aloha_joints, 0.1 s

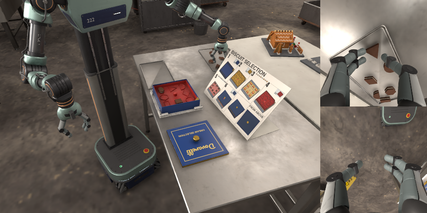R joints -1 27 113 29 -110 -79, 401 -339 154, 0 0 -100, 0 100 0, 50, tips 0 -34 145, 12 33 146, -12 33 146. L joints -9 59 50 72 -64 -8, 276 710 47, 0 0 -100, -86 -50 0, 35, tips 0 26 145, 12 -26 147, -12 -25 147. Torso joints 906. Base. Camera 1137 -426 822, -62 44 -65, 60 80 -4
[-0.152, 1.038, 0.866, 1.248, -1.118, -0.144, 0.27, 0.000, 0.026, 0.145, 0.012, -0.026, 0.147, -0.012, -0.025, 0.147, -0.011, 0.468, 1.966, 0.498, -1.912, -1.386, 0.39, 0.000, -0.034, 0.145, 0.012, 0.033, 0.146, -0.012, 0.033, 0.146, 0.906, 0.000, 0.000, 0.000]

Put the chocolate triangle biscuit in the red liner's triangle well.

[-0.077, 0.984, 0.783, 1.189, -1.111, -0.193, 0.27, 0.000, 0.026, 0.145, 0.012, -0.025, 0.147, -0.012, -0.025, 0.147, -0.010, 0.468, 1.965, 0.498, -1.912, -1.386, 0.39, 0.000, -0.034, 0.145, 0.012, 0.033, 0.146, -0.012, 0.033, 0.146, 0.906, 0.000, 0.000, 0.000]
